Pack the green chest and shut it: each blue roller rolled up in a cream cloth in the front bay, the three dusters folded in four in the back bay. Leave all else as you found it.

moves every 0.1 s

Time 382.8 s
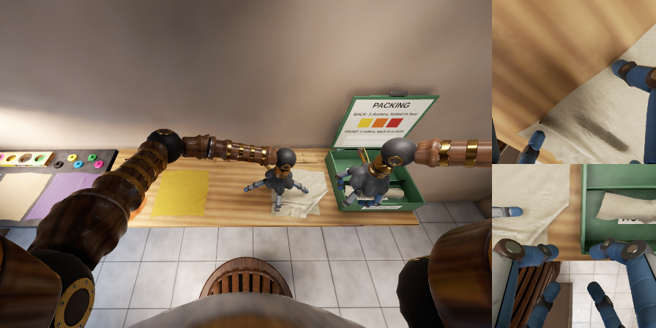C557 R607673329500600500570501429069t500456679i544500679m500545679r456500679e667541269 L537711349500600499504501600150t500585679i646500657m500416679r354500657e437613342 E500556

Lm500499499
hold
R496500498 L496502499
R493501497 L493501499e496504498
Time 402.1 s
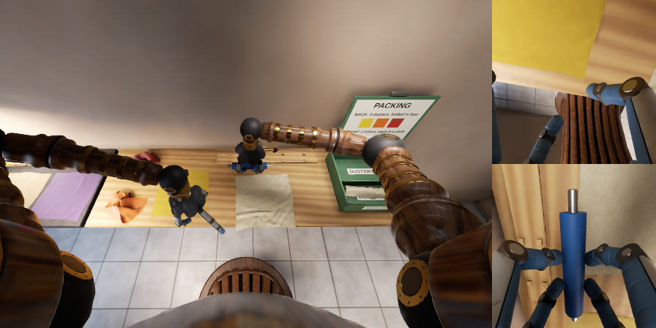C557 R507690374500599511429508430048t500465676i532501676m501533675r467499675e604610333 L448690317500600499556500583056t500538679i645500659m500463678r353500657e355574313 E500556

R514501463497501499500
R515502462497500500500
R516502461497500500500
R516503461497500500500
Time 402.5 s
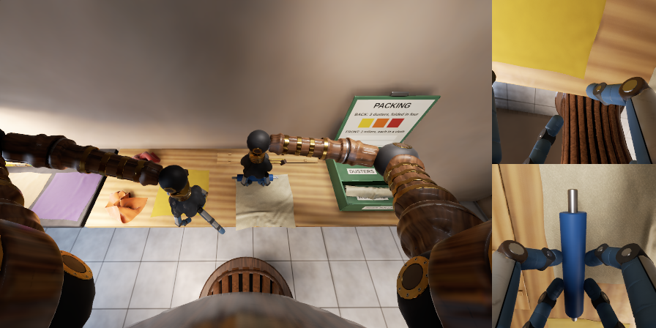C557 R513692357500600508429505430048t500465676i532501676m501533675r467499675e613613326 L448690317500600499556500583056t500538679i645500659m500463678r353500657e355574313 E500556

R515503462497500500500m493488494r514506493
R514504464497500500500
R513504466497500500500i487494494
R512504469497500499500
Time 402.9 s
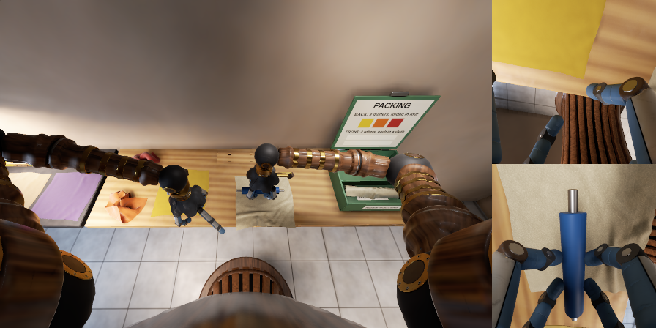C557 R518694342499600504429503430048t500465676i532500676m500533675r467499675e620616319 L448690317500600499556500583056t500538679i645500659m500463678r353500657e355574313 E500556

R511504473497500499500
R508505479497500500500
R506505485497500500500
R505506489
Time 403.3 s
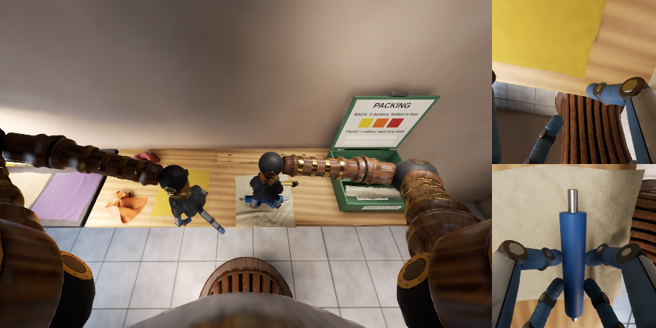C557 R522697334500600501429500430048t500465676i532500676m500533675r467499675e624618315 L448690317500600499556500583056t500538679i645500659m500463678r353500657e355574313 E500556

R503507491
R503509492
R503509493
R502510494
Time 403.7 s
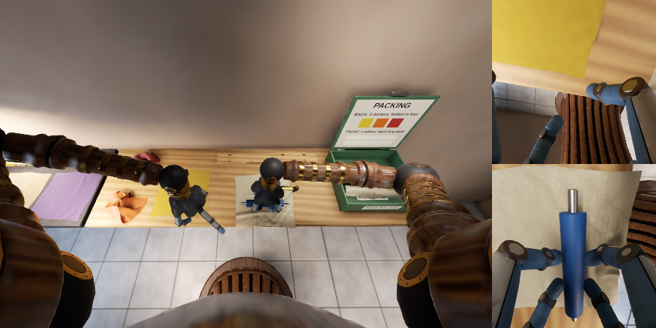C557 R523701331500600500429500430048t500465676i532500676m500533675r467499675e625619313 L448690317500600499556500583056t500538679i645500659m500463678r353500657e355574313 E500556

R502510495
R502508496
R501506497
hold
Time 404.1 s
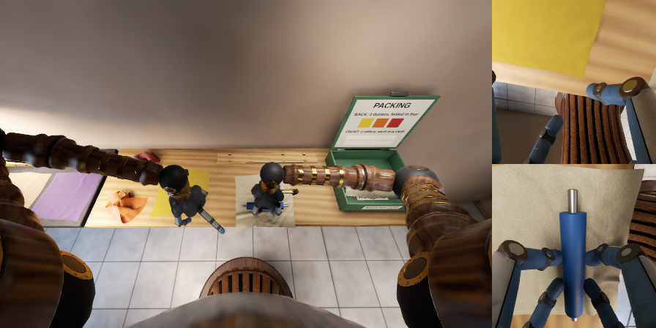C557 R523705330500600500429500430048t500465676i532500676m500533675r467499675e625621312 L448690317500600499556500583056t500538679i645500659m500463678r353500657e355574313 E500556

Rm492488494
hold
hold
R501500499r514507493
R501502499
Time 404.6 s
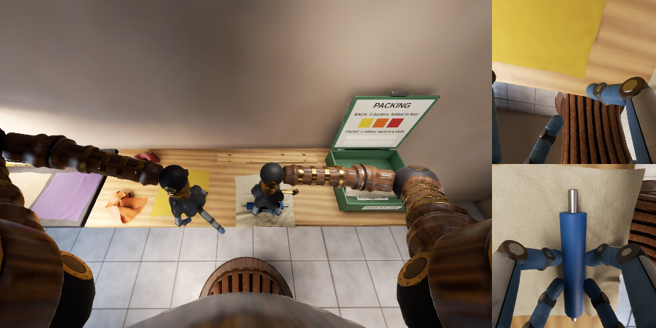C557 R523706330500600500429500430048t500465676i532500675m500533675r467499675e625621312 L448690317500600499556500583056t500538679i645500659m500463678r353500657e355574313 E500556

R500503499
R500503499
R500503498
R500504498i487493493
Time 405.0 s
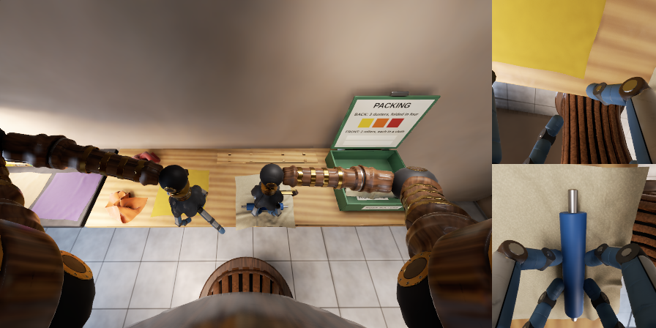C557 R523708330500600500429500430048t500465676i532500675m500533675r467499675e624622311 L448690317500600499556500583056t500538679i645500659m500463678r353500657e355574313 E500556

R501503499i487493494
R501502499
Rr515507493
hold
Rm492489495
hold
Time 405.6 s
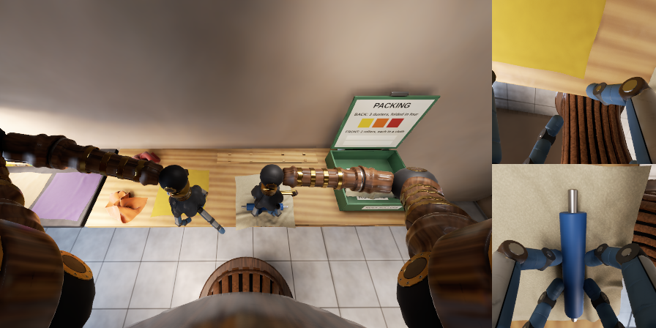C557 R523709330500600500429500430048t500465676i532500675m500533675r467499675e624622311 L448690317500600499556500583056t500538679i645500659m500463678r353500657e355574313 E500556

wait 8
Rt500506498i489493495m492490496r513508494
Rt500505498i492492496m492492497r511508495
R500502499t500503499i495496498m496495498r507504497
Rt500501499i498498499m498498499r503502499
Rt500500499i499500500m499500500r499500500
Rt500499500i501500500m499501500
Rt500498500i501500500m499502500r498501500
Rt500498500i502499500m499503500r497501500
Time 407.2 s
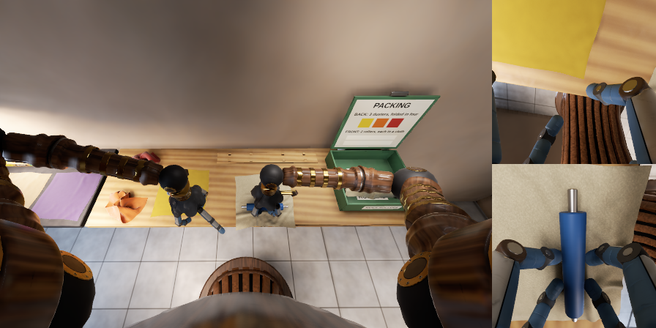C557 R523709330500600500429500430051t500463676i534501676m501534675r466498675e624622311 L448690317500600499556500583056t500538679i645500659m500463678r353500657e355574313 E500556

Rt500498500
R501501499i502499500m498502500
Rt500498500i503499500m498503500r497500500
Rt500494502i509499502m499508502r493501502
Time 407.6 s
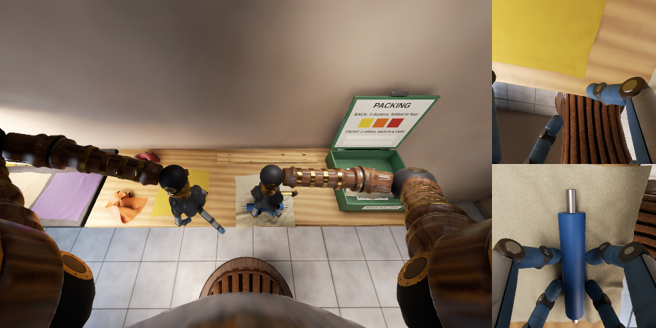C557 R523709330500600500429500430056t500461676i536500675m500537675r463499675e624622311 L448690317500600499556500583056t500538679i645500659m500463678r353500657e355574313 E500556

Rt500491503i509500503m499511503r492501503
Rt500494503i508500503m500508503r493501503
Rt500495502i507500502m500506502r493501502
Rm500504501
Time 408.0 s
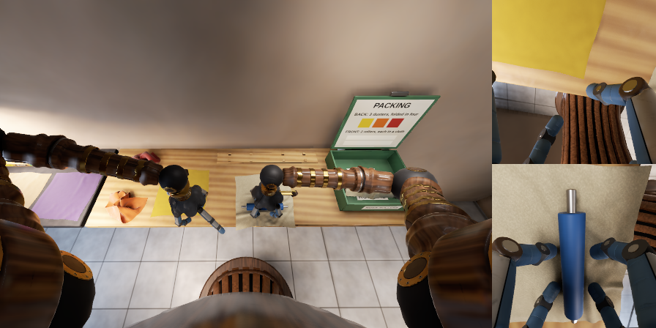C557 R523709330500600500429500430074t500453679i546500679m500547678r455500678e624622311 L448690317500600499556500583056t500538679i645500659m500463678r353500657e355574313 E500556

Rt500498500i504500500r496500500
hold
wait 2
R500499499t500499500i501500500m500501500r499500500
R500496499
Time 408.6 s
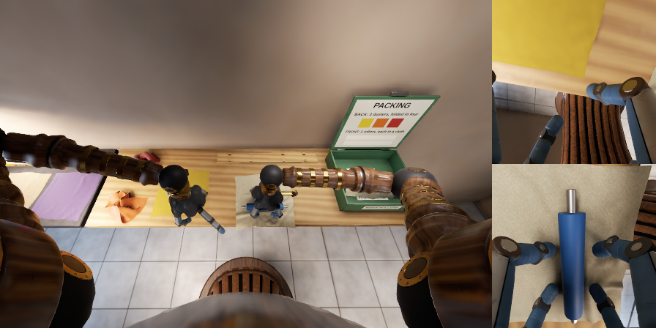C557 R523709330500600500429500430079t500451679i550500679m500549679r451500679e624622311 L448690317500600499556500583056t500538679i645500659m500463678r353500657e355574313 E500556

R500492499
R501488498
R501484498t500499500i501500500m500501500r499500500
R501483499
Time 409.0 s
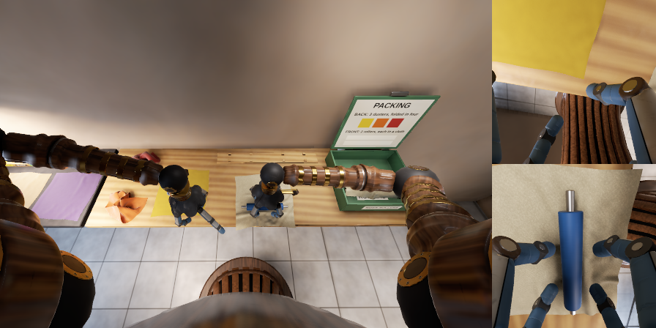C557 R523704329500600500429500430081t500450679i550500679m500550679r450500679e625621312 L448690317500600499556500583056t500538679i645500659m500463678r353500657e355574313 E500556

R501485499500499500500t500498500i502500500m500502500r498500500
R503488497500494500500
R506490496500489500500r498500500
R510490494500486500500t500499500i501500500
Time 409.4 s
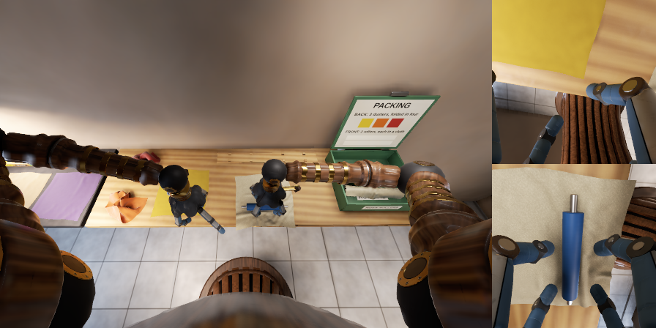C557 R524699329500600500435500424084t500448679i552500679m500552679r448500679e627617313 L448690317500600499556500583056t500538679i645500659m500463678r353500657e355574313 E500556

R514491492500486500500t500499500i501500500m500502500
R517492490500487500500i501500500r499500500
R518492489500487500500t500499500i502500500r499500500
R518492489499486500500t500499500
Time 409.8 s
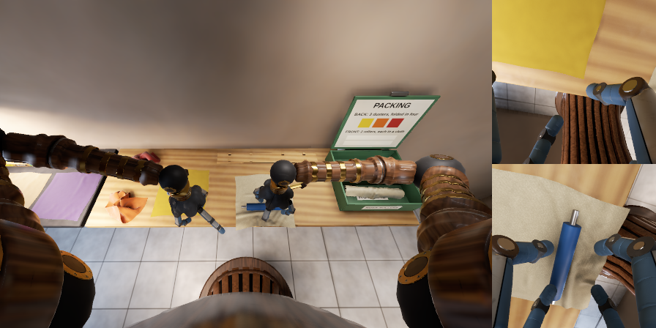C557 R531695325500600501452501412087t500447679i553500679m500553679r447500679e633609313 L448690317500600499556500583056t500538679i645500659m500463678r353500657e355574313 E500556

R518494490499486500500t500498500m500501500r498500500
R515495492500487500500i501500500
R512497493500488500500r499500500
R507498496500492500500
